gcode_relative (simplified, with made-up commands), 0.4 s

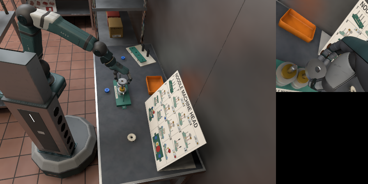R 64 -510 135, 0 0 -100, -2 -100 0, 44, tips 15 18 124, 24 77 125, 6 76 125. Base. Camera -693 -677 883, 68 6 -73, 16 -98 7

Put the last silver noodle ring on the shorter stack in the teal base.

G91 G1 X0.0 Y-0.4 Z-26.8 A0.0 B0.0 C0.0 S29.4
